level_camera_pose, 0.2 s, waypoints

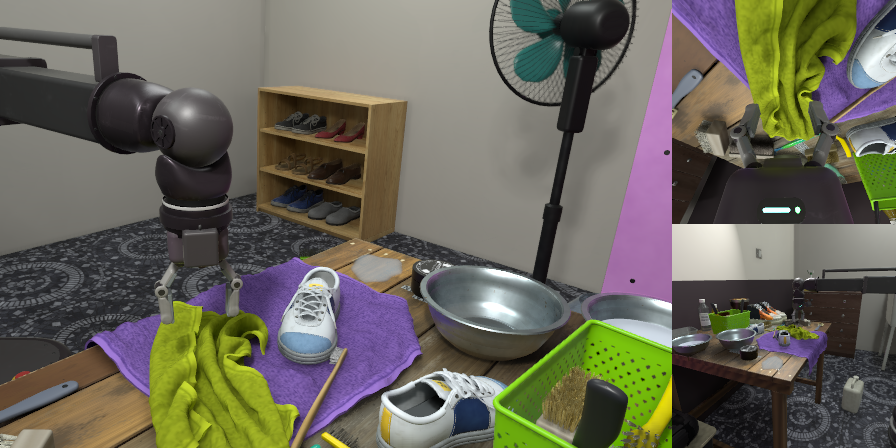R -127 285 504, 1 100 1, 95 -1 32, 54. Camera 368, 2 33 94, 100 -6 0
R468571376501600501595499532054

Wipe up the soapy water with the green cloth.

R468578376
